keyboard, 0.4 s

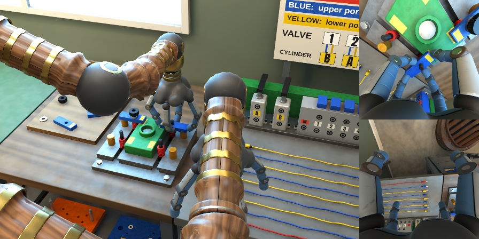R 72 730 658, 0 100 0, -34 0 94, 195, tips 0 -110 179, 109 0 179, 0 109 179, -109 0 179. L -43 864 1105, 0 100 0, -94 0 34, 86, tips 0 53 179, 22 0 178, 0 -53 178, -22 0 178. Base. Camera 952, -2 61 79, 100 3 0

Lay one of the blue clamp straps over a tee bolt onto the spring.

L> z16 thumb 0 25 5 index 27 -1 12 middle 0 -29 7 ring -27 0 11
